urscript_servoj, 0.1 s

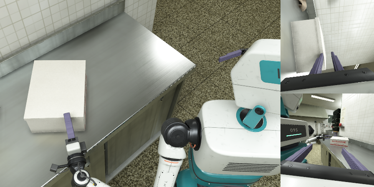R joints 51 32 -32 87 -44 88 -55, 415 -45 1145, -40 91 -7, 91 39 -14, 128. L joints -46 5 83 110 -49 49 14, 174 648 1045, 95 32 5, -6 0 100, 34. Torso joints 373. Camera -408 436 2042, 59 -7 -81, 0 -100 9
servoj([0.8886, 0.5566, -0.5647, 1.5112, -0.7756, 1.5333, -0.9679]) # right
rq_move(0) # right
servoj([-0.8043, 0.0829, 1.4523, 1.9151, -0.8518, 0.8572, 0.2436]) # left
rq_move(187) # left
set_torso([0.373])

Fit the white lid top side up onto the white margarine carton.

servoj([0.8877, 0.5578, -0.5639, 1.5131, -0.7750, 1.5331, -0.9678]) # right
servoj([-0.8205, 0.0708, 1.4811, 1.9112, -0.8281, 0.8843, 0.2440]) # left
rq_move(107) # left
